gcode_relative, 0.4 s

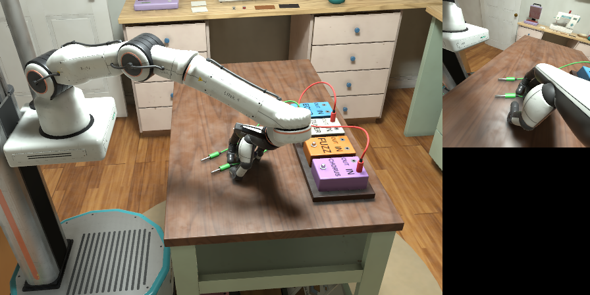R 555 -228 860, -41 0 -91, -8 100 4, 11, tips 25 44 154, 25 90 157, 9 62 105, -14 57 94, -31 56 85. Camera 492 -1195 1605, 3 82 -57, 100 -6 -3

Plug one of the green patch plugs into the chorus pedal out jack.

G91 G1 X-0.4 Y-1.8 Z0.2 A-1.9 B-0.2 C11.2 S11.6
